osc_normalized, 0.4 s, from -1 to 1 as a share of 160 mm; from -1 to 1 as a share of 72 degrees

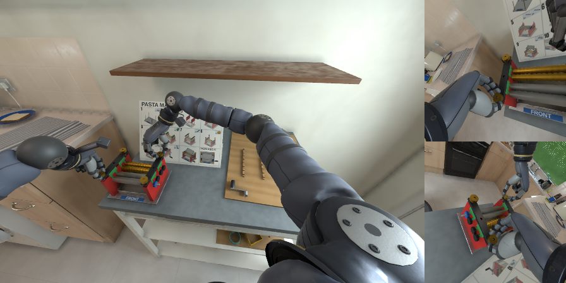R 602 -102 139, 0 0 -100, 8 100 0, 16, tips 15 30 124, 24 61 125, 5 62 125, -10 40 64, -21 39 58. L 613 109 139, 0 0 -100, -100 8 0, 16, tips 14 -31 124, 23 -63 125, 6 -61 124, -10 -40 63, -21 -39 57. Base. Head -33 39. Camera 122 -48 547, 65 -43 -63, -55 -84 0

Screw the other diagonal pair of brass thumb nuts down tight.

[0.004, 0.000, -0.001, -0.001, 0.002, -0.231, 0.98, 0.003, 0.022, -0.011, -0.002, -0.015, -0.003, 0.004, -0.012, -0.006, 0.001, -0.001, -0.029, 0.000, 0.004, -0.022, -0.002, -0.001, -0.004, 0.002, 0.000, -0.232, 1.00, 0.000, 0.000, 0.000, 0.000, 0.000, 0.000, 0.000, 0.000, 0.000, 0.000, 0.000, -0.021, 0.002, -0.006, -0.018, 0.000, 0.000, 0.000, 0.000, 0.000]
